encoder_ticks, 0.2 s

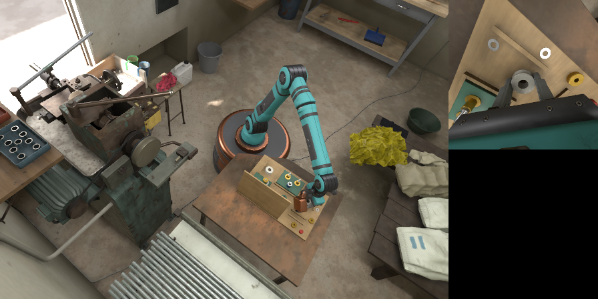R joints -51 11 100 0 68 92, 492 540 824, 0 0 -100, 65 76 0, 43. Base. Camera 1303 383 2077, -52 -25 -82, -58 80 13
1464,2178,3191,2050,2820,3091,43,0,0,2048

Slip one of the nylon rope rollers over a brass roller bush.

1463,2178,3191,2048,2820,3093,4,0,0,2048
